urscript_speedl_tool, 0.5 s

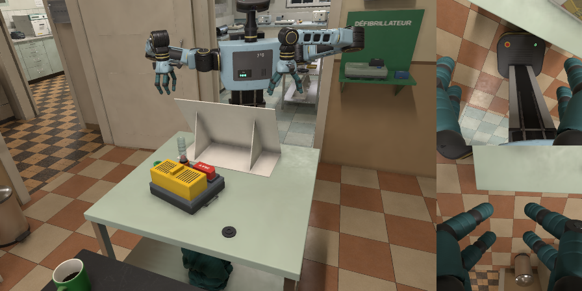R -252 371 1257, 0 100 0, -32 0 -95, 32, tips 19 -24 131, 19 24 131, -19 24 131, -19 -24 131. L 272 384 1202, 0 100 0, -100 0 -5, 112, tips 19 66 131, 19 -66 131, -19 -66 131, -19 66 131. Base. Camera 632, -2 47 88, 100 5 0

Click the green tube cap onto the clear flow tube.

speedl(in_tool([0.010, 0.154, 0.022, 0.00, 0.00, 0.41]), a=5) # right
rq_move(183) # right
set_thumb([0.000, 0.000, 0.000]) # right
set_index([0.000, 0.000, 0.000]) # right
set_middle([0.000, 0.000, 0.000]) # right
set_ring([0.000, 0.000, 0.000]) # right
speedl(in_tool([0.001, 0.000, 0.000, 0.00, 0.00, 0.00]), a=5) # left
rq_move(0) # left
set_thumb([0.000, 0.000, 0.000]) # left
set_index([0.000, 0.000, 0.000]) # left
set_middle([0.000, 0.000, 0.000]) # left
set_ring([0.000, 0.000, 0.000]) # left
set_base([0.000, 0.000, 0.000])
